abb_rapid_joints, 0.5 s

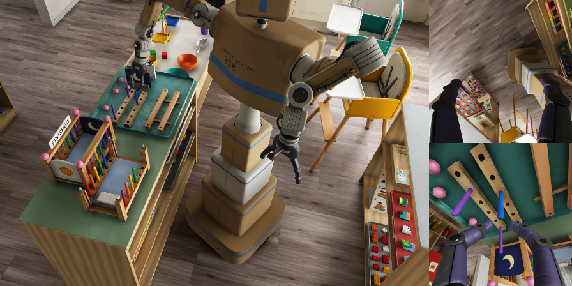R joints 31 96 -92 99 -9 -3 0, 222 -589 150, 35 0 -94, 0 100 0, 22, tips 0 -20 146, 0 19 147. L joints -18 146 15 120 -48 37 -118, 324 373 455, 0 0 -100, 0 -100 0, 126, tips 0 75 146, 0 -74 147. Torso joints 697. Base. Camera 1036 700 1439, -49 -43 -76, -69 72 4
T_ROB_R: MoveAbsJ [31.3,96.1,-92.2,98.8,-8.8,-2.7,0.4], vmax, fine, tool0;
T_ROB_R: g_MoveTo 22.3;
T_ROB_R: Set_thumb [0.0,-19.6,146.0];
T_ROB_R: Set_index [0.0,19.3,146.8];
T_ROB_L: MoveAbsJ [-18.5,146.3,15.4,119.5,-47.9,37.2,-117.9], vmax, fine, tool0;
T_ROB_L: g_MoveTo 126.1;
T_ROB_L: Set_thumb [0.0,74.5,146.0];
T_ROB_L: Set_index [0.0,-74.1,146.5];
Set_torso [697.0];
Set_base [0.0,0.0,0.0];

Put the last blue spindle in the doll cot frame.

T_ROB_R: MoveAbsJ [29.1,90.3,-94.2,92.9,-4.5,-2.7,0.4], vmax, fine, tool0;
T_ROB_R: g_MoveTo 12.1;
T_ROB_R: Set_thumb [0.0,-14.8,145.9];
T_ROB_R: Set_index [0.0,12.5,146.1];
T_ROB_L: MoveAbsJ [-18.4,146.3,15.3,119.6,-47.9,37.2,-118.0], vmax, fine, tool0;
Set_base [-0.1,-0.1,0.0];
